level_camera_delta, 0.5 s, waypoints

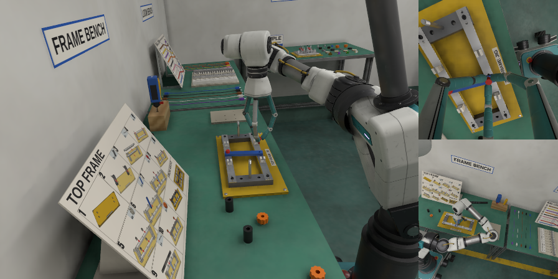R 133 434 835, 3 100 -2, 64 -3 -76, 10, tips 0 -10 199, 10 6 199, -10 6 200. Base. Camera 510, -3 46 89, 100 7 0

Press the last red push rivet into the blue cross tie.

R499518484499500500490t500504499i494496497m506496497 B500500500
